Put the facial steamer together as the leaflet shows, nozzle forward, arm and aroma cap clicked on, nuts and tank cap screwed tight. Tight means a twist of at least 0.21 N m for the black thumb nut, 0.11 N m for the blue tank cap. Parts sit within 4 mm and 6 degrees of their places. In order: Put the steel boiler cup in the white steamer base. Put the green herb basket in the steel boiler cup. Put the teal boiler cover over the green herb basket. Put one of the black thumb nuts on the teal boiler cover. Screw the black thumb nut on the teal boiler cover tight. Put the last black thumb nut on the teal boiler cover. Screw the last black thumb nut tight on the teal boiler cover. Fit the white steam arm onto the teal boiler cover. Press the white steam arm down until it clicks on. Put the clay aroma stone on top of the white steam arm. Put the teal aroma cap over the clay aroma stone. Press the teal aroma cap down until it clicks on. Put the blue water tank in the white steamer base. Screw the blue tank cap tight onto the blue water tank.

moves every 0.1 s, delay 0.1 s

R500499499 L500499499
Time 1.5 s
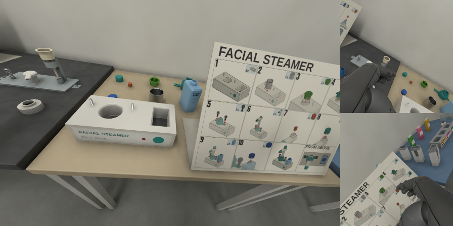C541 R584505272452549573587515547096t515488623i521606624m504606625r487607622l472604602e637530196 L428506276574546549557496418096t515512623i521394624m504394625r487393622l472396602e376551204 E480516

Lm500502500
Li498500500m500519499r500511501l500502501
Li496500500m500544485r500542494l502524507
Li495500500m502554462r502563467l506554496
Lm502539457r503549448l507560468
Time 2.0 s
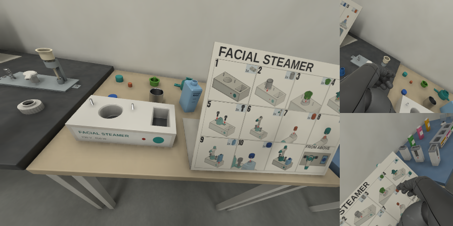C541 R584505272452549573587515547096t515488623i521606624m504606625r487607622l472604602e637530196 L428506276574546549557496418085t515512623i518395624m504429616r487425619l473412608e376551204 E480516

Li498500500m502516470l505537455
Ll501510466
Lm500501494l500500486
Li500501500m500500496r500500495l500499494
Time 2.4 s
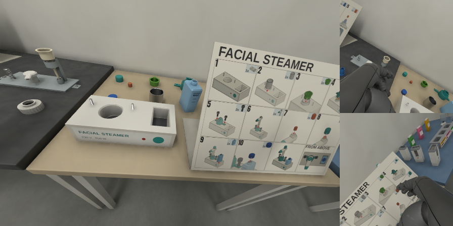C541 R584505272452549573587515547096t515488623i521606624m504606625r487607622l472604602e637530196 L428506276574546549557496418072t515512623i515395624m506456577r490460570l478462563e376551204 E480516

L509499507500500501500t500494501i500506501m500500497
L521498519499501502500t500489501i500509501
L532498531499501504500t500492501i500509501
L539498538499501505500t500494500i500506500
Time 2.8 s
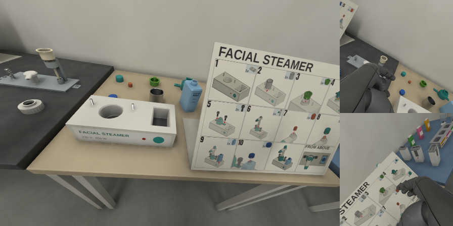C541 R584505272452549573587515547096t515488623i521606624m504606625r487607622l472604602e637530196 L435506284573548548556496417058t515503624i515404625m506456574r490460566l479461560e379548214 E480516

L542498540499502505500t500492501i500509501
L543498541499502504500t501476500i501523500m500500497r500499498l501499498
L543498541499501504500t500499500i500499500m500501500r500499500l501500500
L542499541499501505500i499491499m500500501
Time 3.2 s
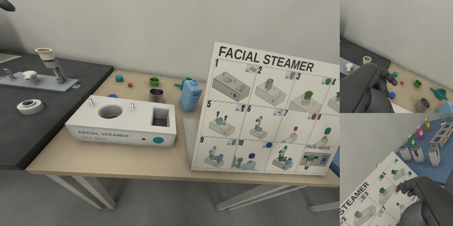C541 R584505272452549573587515547096t515488623i521606624m504606625r487607622l472604602e637530196 L451506301571554545554498416035t516488625i516420626m506456573r490460565l479461559e388542233 E480516

L542502541499501505500r500500501l500500501
L541507541499501505500
L540514539499501504500t500502500e530494528
L537522536499501504500
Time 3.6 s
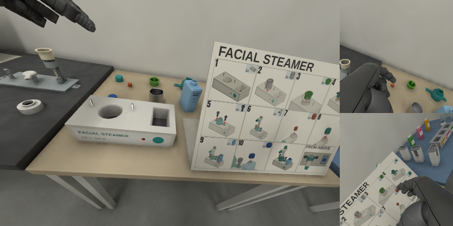C541 R584505272452549573587515547096t515488623i521606624m504606625r487607622l472604602e636530196 L466508316568560542553500415052t515498625i515407625m506456575r490460566l479461560e398538245 E480516

L533531533499501503500
L529539530499501503500
L526544527499501502500
L523546523499501502500
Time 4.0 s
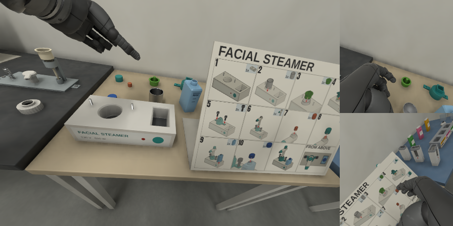C541 R584505271452549573587515547096t515488623i521606624m504606625r487607622l472604602e636530196 L480522330566564539551500414053t515499625i515407625m506456575r490460566l479461560e408540254 E480516

L522547521499500502500e513521509
L521546520499500502500
L518540517
L513530513499501501500
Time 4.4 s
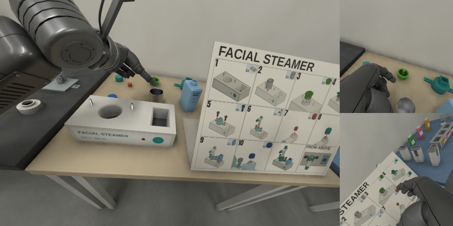C541 R584505271452549573587515547096t515488623i521606624m504606625r487607622l472604602e636530195 L489542339564567538550500414053t515499625i515407625m506456575r490460566l479461560e414549258 E480516

L507517507
L503506502
hold
hold
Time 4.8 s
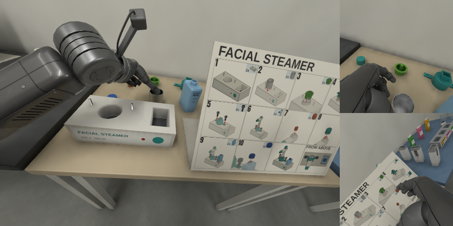C541 R584505271452549573587515547096t515488623i521606624m504606625r487607622l472604602e636530195 L492549342564567537550500413053t515499625i515407625m506456575r490460566l479461560e418554260 E480516

hold
hold
hold
L499497498
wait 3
